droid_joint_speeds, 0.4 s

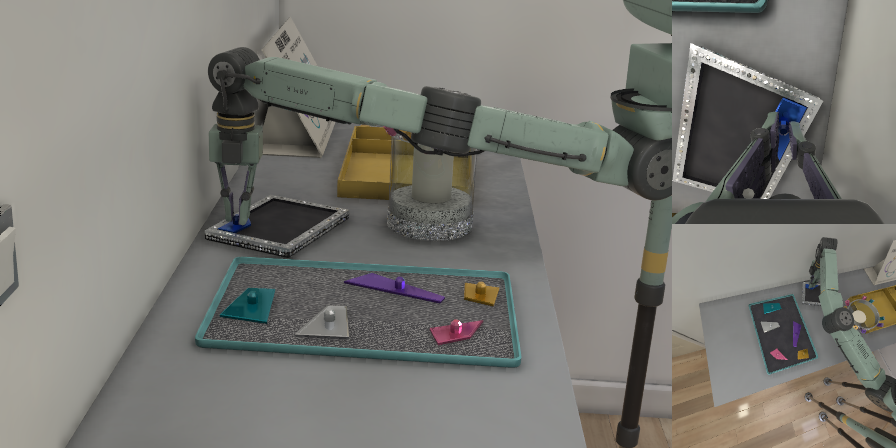R joints -9 104 96 45 76 96 69, 885 -167 44, 0 0 -100, 96 -27 0, 12. Torso joints 603. Base. Camera 1052 1534 661, -18 -92 -35, -98 19 2

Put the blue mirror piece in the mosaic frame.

[0.04, -0.02, 0.01, -0.06, 0.01, -0.01, 0.03, 1.00, 0.000, 0.000, 0.000, 0.000]
